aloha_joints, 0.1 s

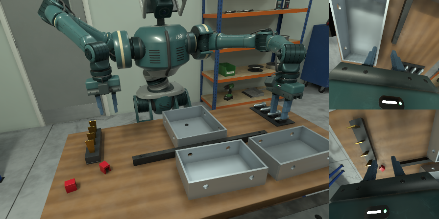R joints -28 133 20 115 -59 63 -144, 399 -305 172, 0 0 -100, 0 100 0, 40. L joints 95 40 -94 69 -86 90 -61, 572 287 135, 0 -1 -100, -100 -1 0, 40. Torso joints 349. Base. Camera 1100 -258 489, -87 20 -44, 25 97 -5
[1.650, 0.704, -1.646, 1.206, -1.502, 1.564, -1.058, 0.36, -0.488, 2.322, 0.352, 2.008, -1.036, 1.100, -2.516, 0.36, 0.349, 0.000, 0.000, 0.000]

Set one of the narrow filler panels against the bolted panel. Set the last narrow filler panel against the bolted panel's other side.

[1.633, 0.709, -1.650, 1.212, -1.512, 1.542, -1.057, 0.36, -0.489, 2.322, 0.352, 2.007, -1.036, 1.100, -2.517, 0.36, 0.349, 0.000, 0.000, 0.000]
